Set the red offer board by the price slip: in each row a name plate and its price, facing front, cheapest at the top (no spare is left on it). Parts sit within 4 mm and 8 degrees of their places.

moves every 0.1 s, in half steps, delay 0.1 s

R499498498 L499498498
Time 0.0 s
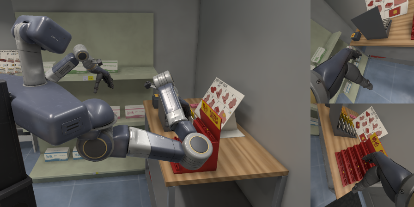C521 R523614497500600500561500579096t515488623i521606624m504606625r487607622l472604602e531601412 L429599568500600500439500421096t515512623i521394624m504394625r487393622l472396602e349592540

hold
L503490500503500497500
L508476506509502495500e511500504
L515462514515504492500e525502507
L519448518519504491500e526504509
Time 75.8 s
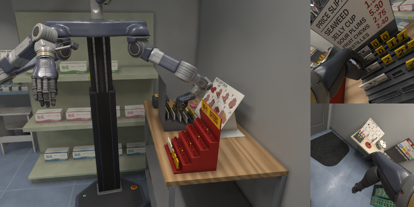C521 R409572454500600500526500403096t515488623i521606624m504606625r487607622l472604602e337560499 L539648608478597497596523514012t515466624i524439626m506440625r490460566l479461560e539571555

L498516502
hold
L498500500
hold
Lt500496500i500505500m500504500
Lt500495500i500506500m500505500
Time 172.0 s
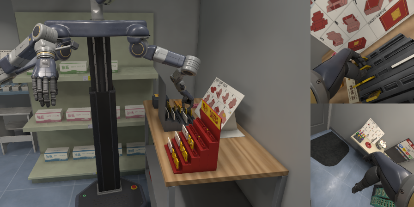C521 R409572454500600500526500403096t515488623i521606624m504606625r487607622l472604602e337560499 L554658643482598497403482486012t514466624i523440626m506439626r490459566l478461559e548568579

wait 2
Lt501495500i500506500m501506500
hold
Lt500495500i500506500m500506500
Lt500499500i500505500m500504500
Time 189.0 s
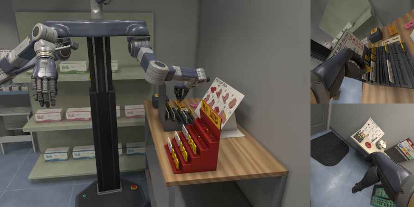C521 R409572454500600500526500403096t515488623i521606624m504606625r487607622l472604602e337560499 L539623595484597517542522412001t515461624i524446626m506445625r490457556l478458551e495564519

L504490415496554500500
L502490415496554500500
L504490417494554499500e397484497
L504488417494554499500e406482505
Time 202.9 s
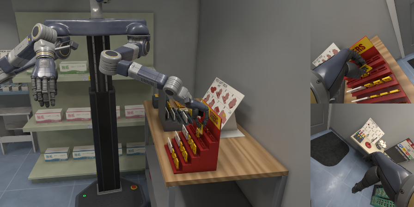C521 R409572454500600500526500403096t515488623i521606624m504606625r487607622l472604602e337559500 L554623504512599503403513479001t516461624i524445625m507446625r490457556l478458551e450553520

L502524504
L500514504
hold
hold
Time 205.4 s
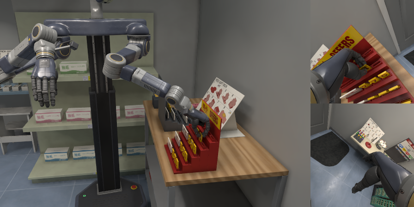C521 R409572454500600500526500403096t515488623i521606624m504606625r487607622l472604602e337559500 L554634505508599506401509488009t515465624i524441625m507441625r490457556l478458551e454556519

L476460526496482500500r500502507l501502505e476474504
L464454542492472501500l500501504e465470509
L449452555488460503500i500499500r500500504l500500502
L440448566486452503500r500500502l500500502
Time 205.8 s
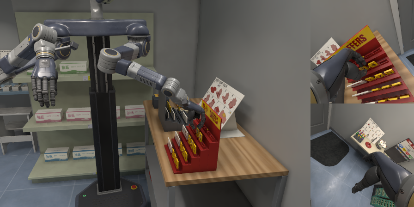C521 R409572454500600500526500403096t515488623i521606624m504606625r487607622l472604602e337560500 L548625511507600502405507471012t515466624i524440625m507439625r490460563l478460556e448551520

L436448570486448501500r500500502e442478529
Re500496500 L436448572488446499500l500500502e448474529
L441448576490446499500r500500501e454476528
Re504502498 L443450578490446501500l501500501e459478530
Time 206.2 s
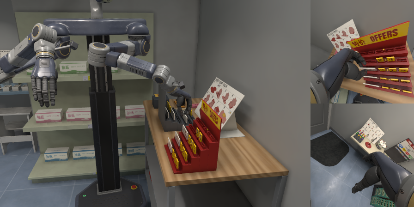C521 R409572454500600500526500403096t515488623i521606624m504606625r487607622l472604602e336559500 L534614526507600495423502436012t515467624i524439625m507439625r490459565l478460558e436545526

L445448577492446501500e464476527
L447446581496446500500e476472522
L452444585498446502500l500501501e485472515
L456444586498446504500e495472509
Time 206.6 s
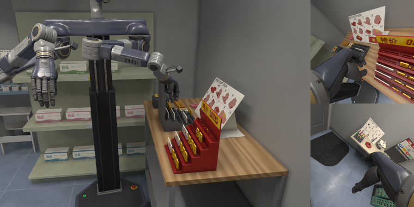C521 R409572454500600500526500403096t515488623i521606624m504606625r487607622l472604602e336559500 L521601545510599493459498409012t515467624i524439625m507439625r490460566l479461559e427538534

L462448588499444506500e508472497
L470446591501444508500e523468484
L479448594501446510500
L485452598501446510500e564498452
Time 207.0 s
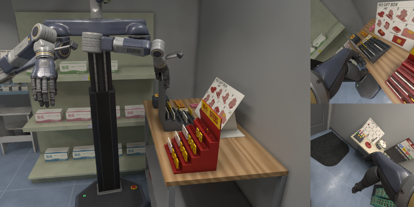C521 R409572454500600500526500403096t515488623i521606624m504606625r487607622l472604602e337559500 L513589564508600496499496400012t515467624i524439625m507439625r490460566l479461560e431531531

L493458601503446512500
L502466604503448514500
L510476608501448516500e667466442
L518486607503448516500e693468462
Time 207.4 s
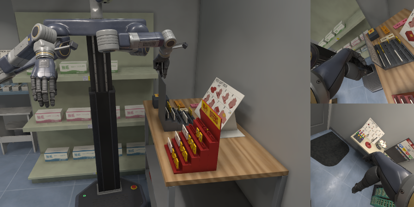C521 R409572454500600500526500403096t515488623i521606624m504606625r487607622l472604602e337559500 L512582583500600498534498406012t515467624i524439625m507439625r490460566l479461560e448530521

L526502602506452518500e706482489
L531518598506454518500e706504515
L535536591508454517500e697530540
L536554587510452519500e683552563
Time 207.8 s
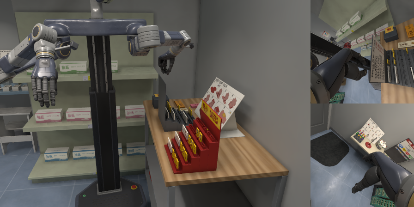C521 R409572454500600500526500403096t515488623i521606624m504606625r487607622l472604602e337559500 L517584604487599499565507425012t515467624i524439625m507439625r490460566l479461560e493525518

L531570577512452523500e658570578
L526582568512452523500e628584584
Re504500498 L517590553514454521500e596590585
L508592539514454521500e572590584
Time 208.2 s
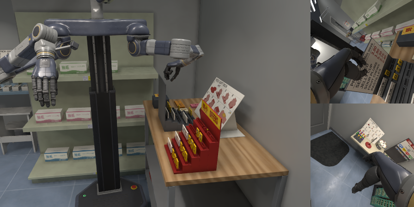C521 R409572454500600500526500403096t515488623i521606624m504606625r487607622l472604602e337559500 L523600620470595500585526454012t515467624i524439625m507439625r490460566l479461560e528540535

L497592528516454523500e554584583
L488594521516456525500e542570582
L483592514514458523500e532566585
L483586508512460523500e520566583
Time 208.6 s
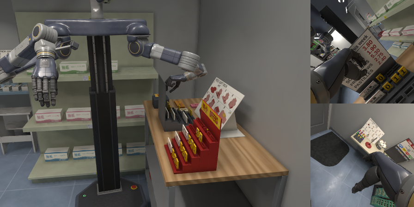C521 R409572454500600500526500403096t515488623i521606624m504606625r487607622l472604602e337559500 L521623626451587497587549492012t515467624i524439625m507439625r490460566l479461560e543562558

L484574505510468519500e509558572
L488562505507478513500e503546558
L490544503503486508500
L494528501
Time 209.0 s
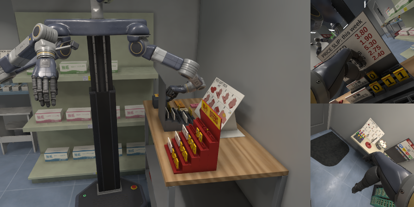C521 R409572454500600500526500403096t515488623i521606624m504606625r487607622l472604602e337559500 L519635626442581492580559510012t515467624i524439625m507439625r490460566l479461560e544571570

L498514500
L498504502
hold
hold
L498500502
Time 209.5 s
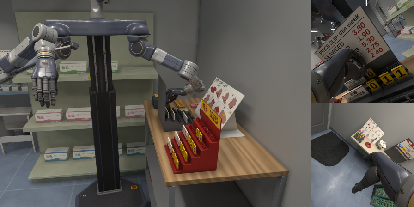C521 R409572454500600500526500403096t515488623i521606624m504606625r487607622l472604602e337559500 L518638626442581491580559511012t515467624i524439625m507439625r490460566l479461560e544574572

hold
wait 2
L496512500
L492524501
L494528503
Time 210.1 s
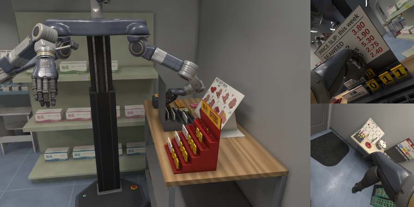C521 R409572454500600500526500403096t515488623i521606624m504606625r487607622l472604602e337559500 L518639626442581491580559511012t515467624i524439625m507439625r490460566l479461560e544574572

L498524502500498498500e499506510
L500516502501498492500m499499500e502496502
L502510502503500486500e503488490
hold
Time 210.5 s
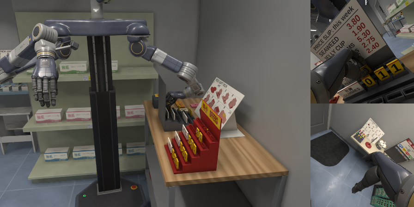C521 R409572454500600500526500403096t515488623i521606624m504606625r487607622l472604602e337559500 L518645626445583492582556512012t515467624i524439625m506439625r490460566l479461560e544576574

hold
L500500502500500498500
hold
hold
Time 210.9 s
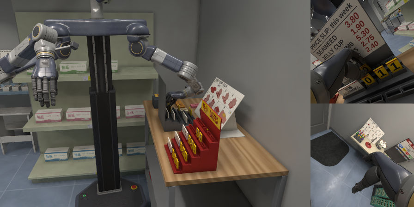C521 R409572454500600500526500403096t515488623i521606624m504606625r487607622l472604602e337559500 L519645626448585492584553512012t515466624i524439625m506439625r490460566l479461560e544575573

Lt500497500i500504500m500503500
Lt500496500i500505500m500504500
Li499501500m501500500
Lt500497501i499499500
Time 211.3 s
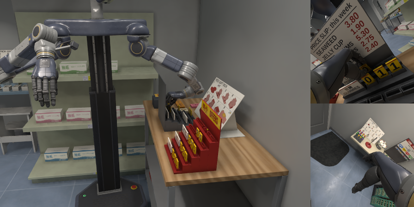C521 R409572454500600500526500403096t515488623i521606624m504606625r487607622l472604602e337559500 L519645626448585492584553512009t515464624i525441626m506440625r490460566l479461560e544575573

Lt500497501
Lt500496500
Lt500498499i500503499m499501500
Lt500495498i500505499m499503499r500500499l500500499
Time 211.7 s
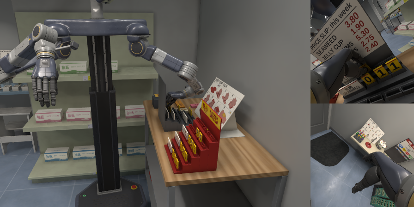C521 R409572454500600500526500403096t515488623i521606624m504606625r487607622l472604602e337559500 L519645626448585492584553512006t515460625i524439626m507439625r490460566l479461560e544575573

Lt500492497i499507498m499505498r500500497l501500497
Lt501490496m500505498
Li499506498m500505498r500500497l501499497
Lr500500497l501500497
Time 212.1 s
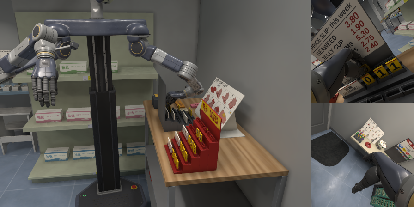C521 R409572454500600500526500403096t515488623i521606624m504606625r487607622l472604602e337559500 L519646626448585492584553512002t515458623i524441626m506441625r490460563l479461557e544575573

L498498500l500500498
L494498501r500500497l500500498
L492500501l500500498
L492500501r500499497l500499498
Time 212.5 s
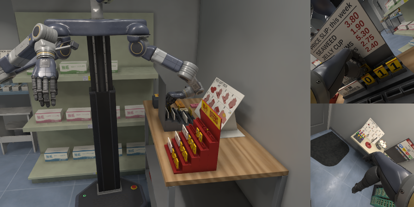C521 R409572454500600500526500403096t515488623i521606624m504606625r487607622l472604602e337559500 L518645626448585492584553512002t516458623i524442625m506441625r490460560l479461555e544575573

L496498500
L500484502
L506464503r499499499l500499499
L516446501498508498500e506468475
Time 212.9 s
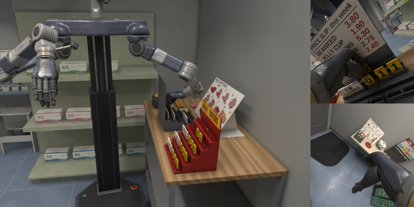C521 R409572454500600500526500403096t515488623i521606624m504606625r487607622l472604602e337559500 L518644626448585492584553512002t515458623i524442625m506441625r490459557l479460553e544575572

L526438494498518496500e504460457
L531434485495530494500m500503499r500499499l500499499e492456430
L530432473493542493500e478456410
L528438459491548491500e460454395
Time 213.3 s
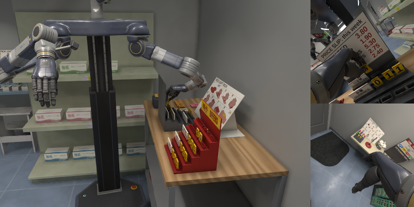C521 R409572454500600500526500403096t515488623i521606624m504606625r487607622l472604602e337560500 L524632625450586497586550500001t515458623i524442625m506441624r490458557l478459552e544567563

L525448447491552491500e444460393
L524460434493552493500e428460392
L523468424493552495500e416462399
L522478414494552497500e405466408
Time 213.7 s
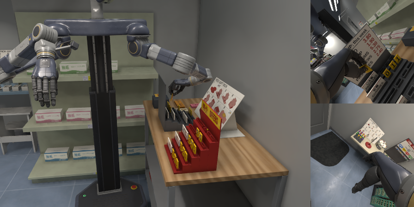C521 R409572454500600500526500403096t515488623i521606624m504606625r487607622l472604602e337559500 L530620613457590510583543464001t515458623i524442625m506441625r490458556l478458551e532557540

L521482406494552497500e396470419
L519488400494552497500e391474432
L519490400494552497500e397474447
L519492398494552497500e400474459
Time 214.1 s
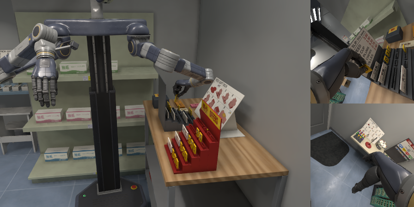C521 R409572454500600500526500403096t515488623i521606624m504606625r487607622l472604602e337559500 L535616593467592521563538433001t515458623i524442625m506441625r490458556l478458551e510550522

L518494396494552497500e401480469
L518494396492552497500e408484478
L521494398492552499500e422486487
L519496400492552499500e425502493
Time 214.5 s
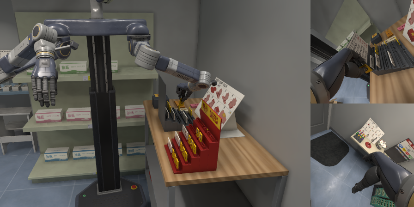C521 R409572454500600500526500403096t515488623i521606624m504606625r487607622l472604602e337559500 L540615570479594528532533411001t515458623i524442625m506441625r490458556l478458551e489546515

L519496400492552497500e423512497
L517496400492554499500e436512500
L517496400492554499500e440524506
L517494400492552499500e446522507
